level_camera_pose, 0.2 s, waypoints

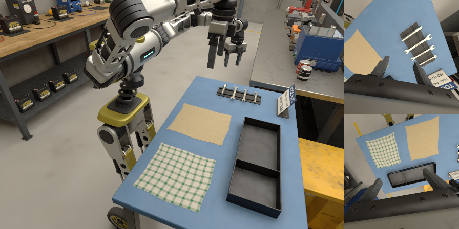R 155 275 691, 0 100 0, 40 0 91, 110. L 352 490 1149, -1 100 0, 94 1 35, 65. Base. Camera 719, 2 60 80, 100 -4 0
R539569423500600500540500591110 L588622537499600500594501535065 B500500500

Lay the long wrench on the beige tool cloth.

R537569419500600500540500591110 L595635542500600500600500506052
